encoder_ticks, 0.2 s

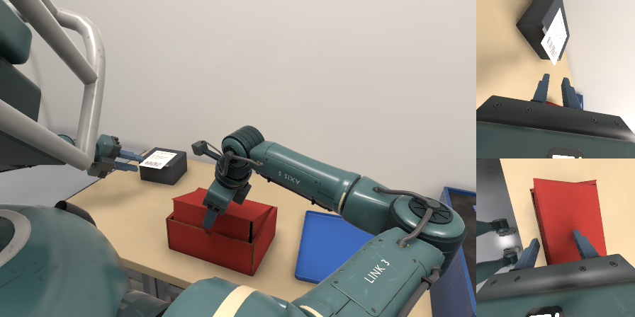R joints 91 29 -85 103 -94 70 -17, 477 -1 130, 22 38 -90, 97 0 23, 66. L joints 69 70 -75 93 -80 24 54, 611 319 116, 76 -46 -46, 23 -48 85, 25. Torso joints 386. Base. Camera -77 -280 561, 83 34 -44, 39 -92 2
3084,2378,1084,3219,975,2848,1849,66,2828,2839,1195,3109,1134,2322,2659,25,386,0,0,2048

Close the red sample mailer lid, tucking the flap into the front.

3069,2362,1095,3169,1063,2886,1820,75,2809,2831,1212,3081,1192,2313,2604,25,386,0,0,2048
